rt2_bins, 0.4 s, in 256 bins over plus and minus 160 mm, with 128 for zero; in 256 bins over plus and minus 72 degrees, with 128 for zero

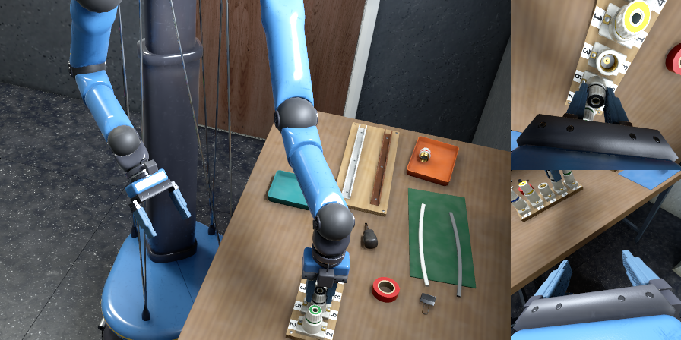R 362 -142 880, 71 28 -65, 40 -92 3, 94. L 663 115 865, 0 0 -100, 43 90 0, 33. Base. Camera 1441 -435 1959, -70 33 -63, 37 93 8

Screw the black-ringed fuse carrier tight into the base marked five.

0 128 128 128 128 128 128 0 128 128 128 128 128 43 255 128 128 128
